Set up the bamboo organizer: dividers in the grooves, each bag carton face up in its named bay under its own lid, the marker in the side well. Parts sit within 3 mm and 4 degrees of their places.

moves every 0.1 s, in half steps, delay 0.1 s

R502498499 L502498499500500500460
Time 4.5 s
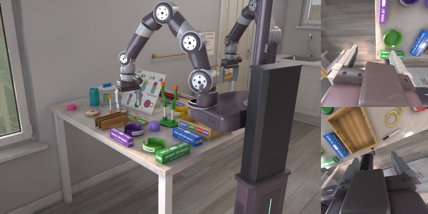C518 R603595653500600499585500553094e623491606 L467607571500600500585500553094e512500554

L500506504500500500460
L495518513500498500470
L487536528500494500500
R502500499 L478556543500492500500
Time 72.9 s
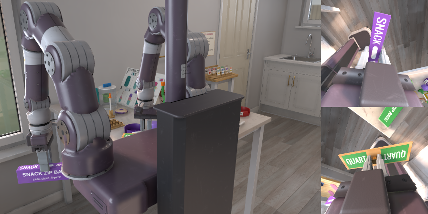C518 R494626528500600500600500496017e512506503 L413625459500600499481501598033e433505439

B467448509
B467449509
B469451508
B473457507
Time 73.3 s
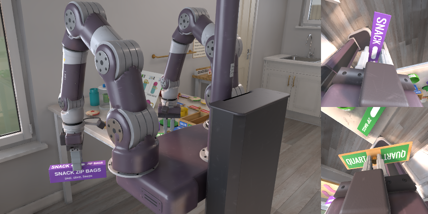C518 R518626532499600500600501499017e535507507 L439625461500600499478501598033e458505441

B478465506
B484476504
B491487502
B498495501
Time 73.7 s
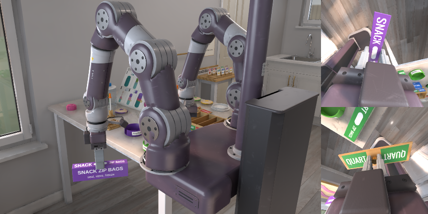C518 R534626535499600500600501500017e552507510 L456624463499600499477501597033e476505443

B501495501
B501490502
B501483504
B501476505
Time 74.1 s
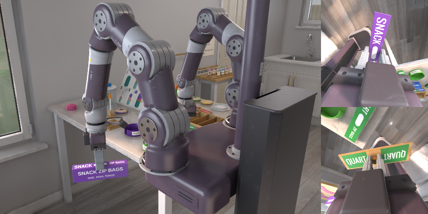C518 R533626536500600500600500501017e554507512 L455626464501600500476501597033e479505445

B501470506
B501465507
B502460509
B503455510
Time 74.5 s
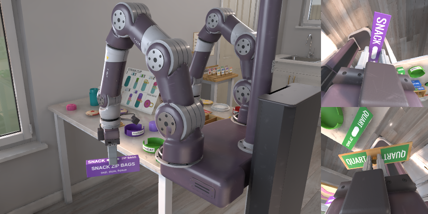C518 R543626548500600500600500503017e564507524 L467625473500600499474501597033e490505455

B503450510
B503447511
B504442512
B504439513
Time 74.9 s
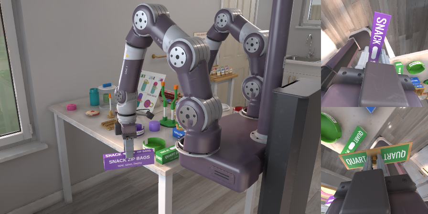C518 R554626564500600500600500506017e576507542 L481625488500600499471501596033e505505470

B504434514
B504433514
B504431514
B504429515
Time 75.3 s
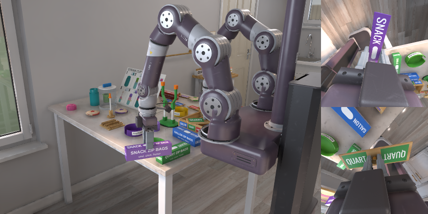C518 R566626583500600500599500510017e587507558 L496625504500600499467501594033e518505484

B504427515
B505426515
B505426516
B505427516
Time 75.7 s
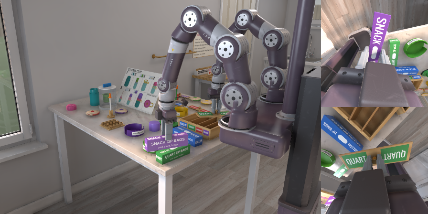C518 R581626607499600500599501515017e603507583 L515625525500600499463501593033e538505506

B504426515
B504429514
B504430515
B504433514
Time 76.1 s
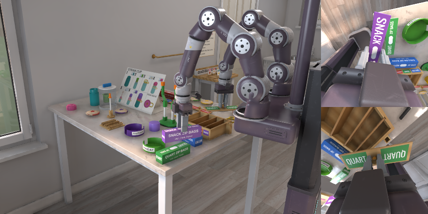C518 R596626635499600500598501520017e621507615 L534625549500600499458501591033e560505534

B504436513
B504439513
B504441513
B503445512
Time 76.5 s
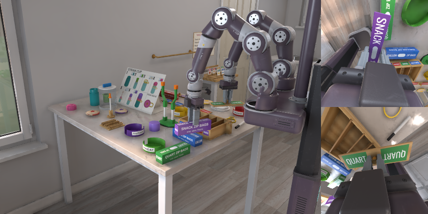C518 R606626656500600500597501524017e632507638 L547625568500600499454501589033e574505555

B503450510
B502454509
B502459509
B502464508
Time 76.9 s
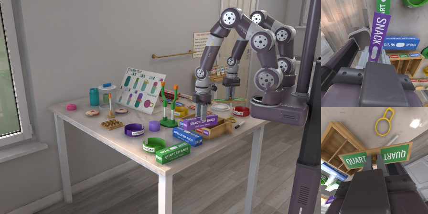C518 R613626671499600499597501526017e638507651 L556625581500600499452501588033e582505567

B502470506
B501476505
B501482504
B501488502
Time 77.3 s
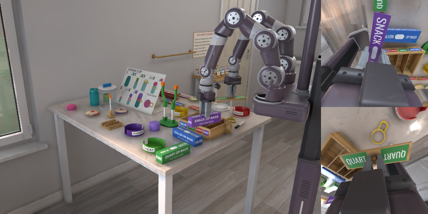C518 R617626682499600499596501528017e643507664 L562625591500600499450501587033e589505578

hold
hold
hold
hold
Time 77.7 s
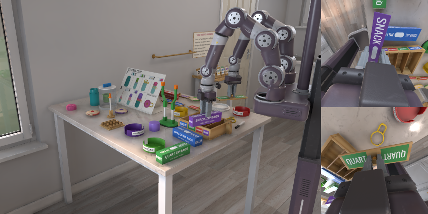C518 R617626683500600500596500528017e644507665 L563625592500600499450501587033e590505580

hold
hold
R510498515 L510502511500498500500
R518498529 L516506524500496500500
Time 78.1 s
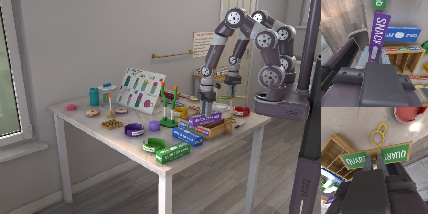C518 R618626684499600500596501528017e644507666 L563625593500600499450501587033e590505580

R529498553 L527512543500492500500
R540498570 L540520561500488500500
R540500570 L549524574501486502500
R535498559 L552526582503484501500
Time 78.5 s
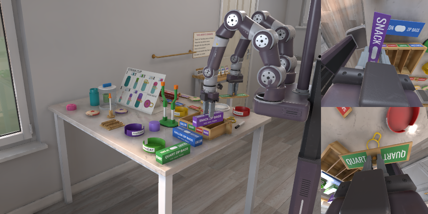C518 R624626697499600499596501528017e648508673 L570630605499600498443501582033e592508590

R523498535 L552526582502484499500
R513498518 L551526580502484499500
L547524575502486499500
L544522570504486498500
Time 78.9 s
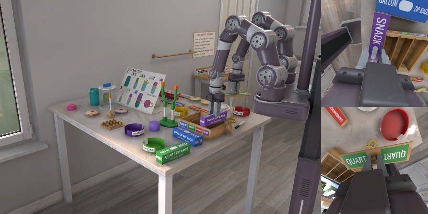C518 R627626703499600499596501528017e650508676 L580635621499600498435501576033e596512600

L537518555503488501500
L528514540503492501500
L516508525502496499500
L509502514502498499500
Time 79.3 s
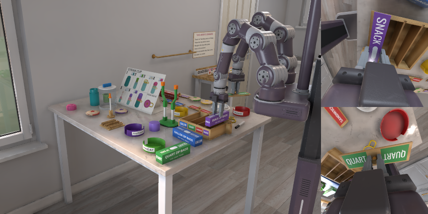C518 R627626703499600499596501528017e650508676 L586639632499600499430500571033e601517609

hold
hold
L501498497
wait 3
L500498496
R500498496 L499498494
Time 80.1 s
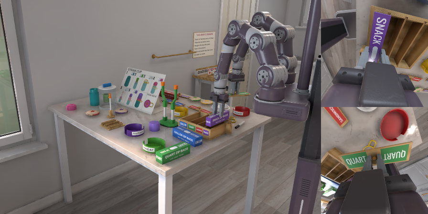C518 R627626703499600499596501528017e650508676 L587639634500600500429500571033e602518610

hold
hold
hold
R501496497
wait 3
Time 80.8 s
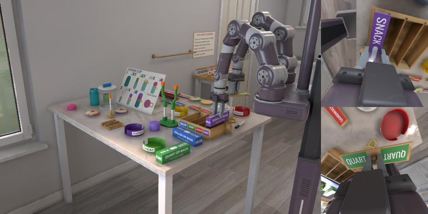C518 R627626702499600499596501528017e650508676 L587639633500600500429500571033e601518610

L500508500
L500518500
L502530499
L502540499
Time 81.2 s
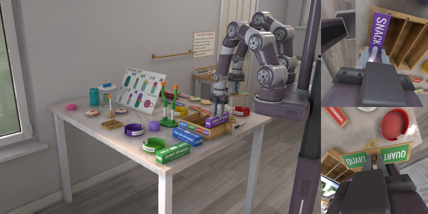C518 R627626702499600499596501528017e650508676 L587642634500600500429500571033e601520611

L501540497
L499534498
L500524496
L501514497
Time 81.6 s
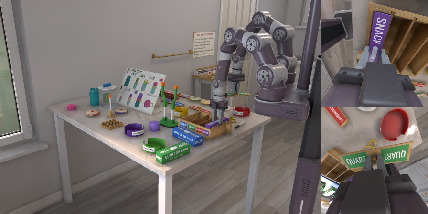C518 R627626702499600499596501528017e650508676 L587651634500600499429500571033e599527615

hold
L503500496
hold
L501498497
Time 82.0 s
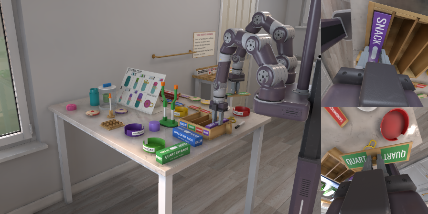C518 R627626702499600499596501528017e650508676 L587652634500600500429500571033e598529616

L499498498500500500510
L501498497500500500508
hold
hold
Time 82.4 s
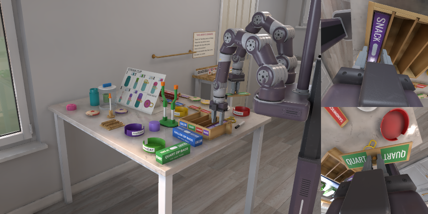C518 R627626702499600499596501528017e650508676 L587652634500600500429500571041e598529616

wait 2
L499484498
L495472494
L474472468500502500500
L450480442
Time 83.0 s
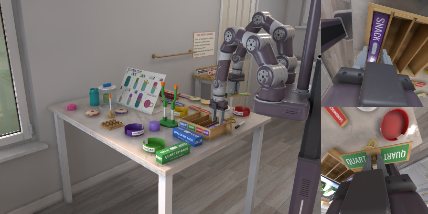C518 R627626702499600499596501528017e650508676 L586649633500600500429500571041e597525613

L436490426500502500500
L432498422500502500500
L428502419500502500500
L428504419500502500525
